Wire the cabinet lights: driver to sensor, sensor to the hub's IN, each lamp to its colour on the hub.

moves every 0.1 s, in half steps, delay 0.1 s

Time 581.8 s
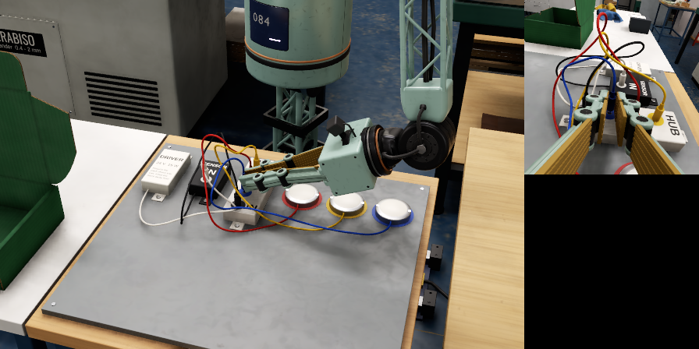C536 R492694518413542525528500596011e554549541

R500508500
R500510500
R500512500
R500512500
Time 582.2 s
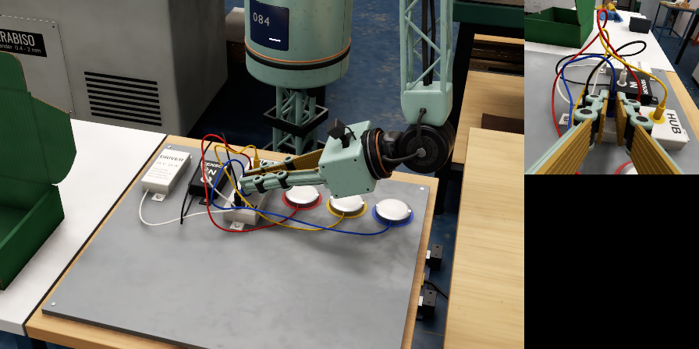C536 R492695518413542525528500596011e554551540

R499514501
R499518501
R499520501
R499516501
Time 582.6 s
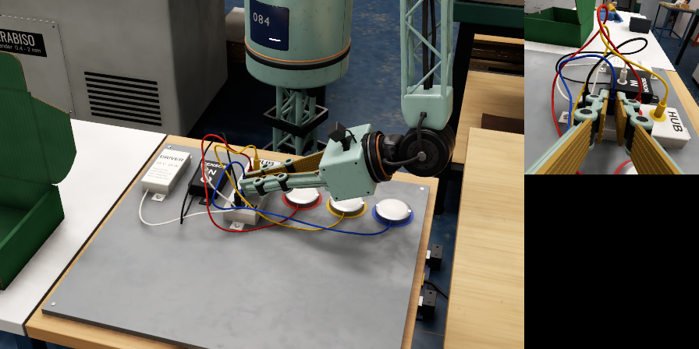C536 R492696518412541525528500596011e554552540

R499516501
hold
hold
R499506501
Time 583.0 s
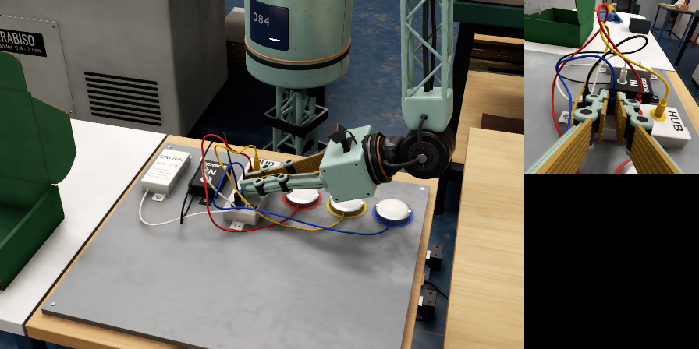C536 R492696518412540526528500596011e554553540

R500498500
hold
R500498500
hold
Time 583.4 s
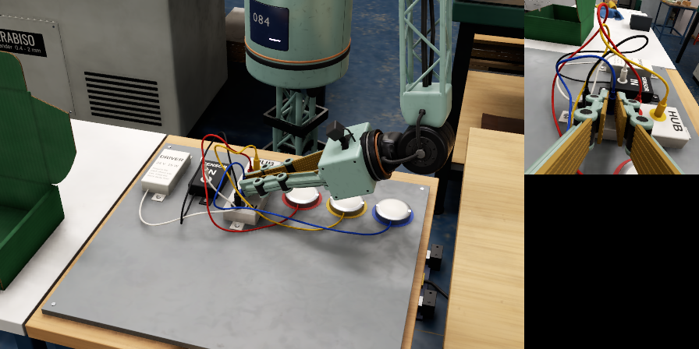C536 R492696518413543525528500596011e554551540

hold
R500498500500500500511
hold
hold
hold
